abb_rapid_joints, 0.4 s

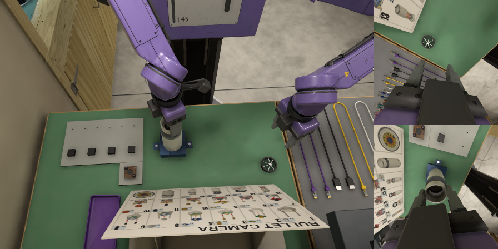R joints 158 3 25 121 -5 -48 115, 404 -110 159, 0 0 -100, -92 -39 -1, 53. L joints 98 58 80 118 -56 -102 23, 441 200 123, 0 0 -100, -93 -36 0, 56. Torso joints 765. Base. Camera 746 -87 796, -46 3 -89, 6 100 0
T_ROB_R: MoveAbsJ [158.3,2.5,25.4,121.2,-4.6,-47.6,115.4], vmax, fine, tool0;
T_ROB_R: g_MoveTo 52.7;
T_ROB_L: MoveAbsJ [97.7,57.6,79.9,118.2,-56.3,-102.2,23.0], vmax, fine, tool0;
T_ROB_L: g_MoveTo 55.9;
Set_torso [765.2];
Set_base [0.0,0.0,0.0];

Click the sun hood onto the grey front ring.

T_ROB_R: MoveAbsJ [156.8,1.3,25.1,121.2,-5.5,-45.7,114.9], vmax, fine, tool0;
T_ROB_R: g_MoveTo 42.8;
Set_base [0.2,0.0,0.0];
